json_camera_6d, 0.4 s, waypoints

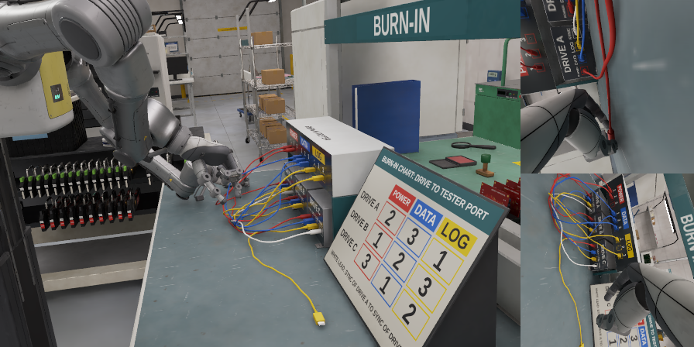R -68 47 993, 47 87 -16, 70 -25 67, 15, tips 15 29 134, 16 73 136, 7 47 80, -11 44 71. L -75 45 1709, 23 21 95, -97 7 22, 12, tips 15 -30 134, 16 -71 135, 7 -47 80, -11 -44 71. Base. Camera 523, -7 -96 -28
{"right": {"position": [-0.068, 0.047, 0.993], "rotation": [-0.543, 0.428, 0.723, 0.698, -0.248, 0.671], "gripper": 0.015, "thumb": [0.015, 0.029, 0.134], "index": [0.016, 0.073, 0.136], "middle": [0.007, 0.047, 0.080], "ring": [-0.011, 0.044, 0.071]}, "left": {"position": [-0.075, 0.045, 1.709], "rotation": [0.021, 0.976, -0.218, -0.973, 0.070, 0.220], "gripper": 0.012, "thumb": [0.015, -0.030, 0.134], "index": [0.016, -0.071, 0.135], "middle": [0.007, -0.047, 0.080], "ring": [-0.011, -0.044, 0.071]}, "base": [0.000, 0.000, 0.000]}

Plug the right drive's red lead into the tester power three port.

{"right": {"position": [-0.068, 0.047, 0.993], "rotation": [-0.543, 0.428, 0.722, 0.698, -0.247, 0.672], "gripper": 0.015, "thumb": [0.015, 0.028, 0.134], "index": [0.016, 0.072, 0.135], "middle": [0.007, 0.047, 0.080], "ring": [-0.011, 0.044, 0.071]}, "left": {"position": [-0.076, 0.048, 1.709], "rotation": [0.020, 0.974, -0.226, -0.973, 0.071, 0.218], "gripper": 0.000, "thumb": [0.016, -0.037, 0.134], "index": [0.016, -0.065, 0.135], "middle": [0.007, -0.047, 0.080], "ring": [-0.011, -0.044, 0.071]}, "base": [0.000, 0.000, 0.000]}
